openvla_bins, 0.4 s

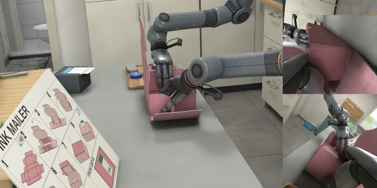R 99 -39 1564, 8 99 9, 5 9 -100, 4, tips 17 38 121, 25 59 124, 6 59 124, -14 60 120. L 76 46 1358, -61 75 26, 3 35 -93, 0, tips 15 -38 123, 24 -51 125, 6 -51 123, -13 -50 121. Base. Camera 1321, -7 -94 -35

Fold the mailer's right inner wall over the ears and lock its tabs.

129 130 129 185 123 129 0 128 128 128 128 128 128 128 128 128 128 128 128 128 128 128 128 128 128 1 128 128 128 128 128 128 128 128 128 128 128 128 128 128 128
